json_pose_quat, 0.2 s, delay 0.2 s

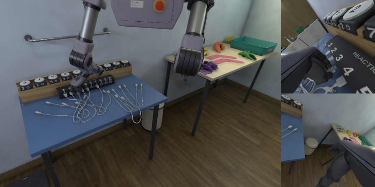R 190 -250 205, 0 0 -100, 100 0 0, 96, tips 15 -12 123, 26 105 124, 5 106 125, -16 106 122, -40 102 103. L 148 485 38, -2 2 -100, 68 -73 -3, 11, tips 14 -34 124, 21 -59 126, 5 -59 125, -12 -43 55, -28 -40 51. Base. Camera -812 -65 695, 84 8 -54, 12 -99 4
{"right": {"position": [0.190, -0.250, 0.205], "rotation": [0.000, 0.707, 0.707, 0.000], "gripper": 0.096, "thumb": [0.015, -0.012, 0.123], "index": [0.026, 0.105, 0.124], "middle": [0.005, 0.106, 0.125], "ring": [-0.016, 0.106, 0.122], "little": [-0.040, 0.102, 0.103]}, "left": {"position": [0.148, 0.485, 0.038], "rotation": [0.015, -0.931, -0.364, 0.005], "gripper": 0.011, "thumb": [0.014, -0.034, 0.124], "index": [0.021, -0.059, 0.126], "middle": [0.005, -0.059, 0.125], "ring": [-0.012, -0.043, 0.055], "little": [-0.028, -0.040, 0.051]}, "base": [0.000, 0.000, 0.000]}

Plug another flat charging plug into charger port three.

{"left": {"position": [0.153, 0.490, 0.039], "gripper": 0.000, "thumb": [0.021, -0.069, 0.107], "index": [0.020, -0.038, 0.117], "middle": [0.005, -0.040, 0.115], "ring": [-0.012, -0.042, 0.056], "little": [-0.027, -0.039, 0.051]}}
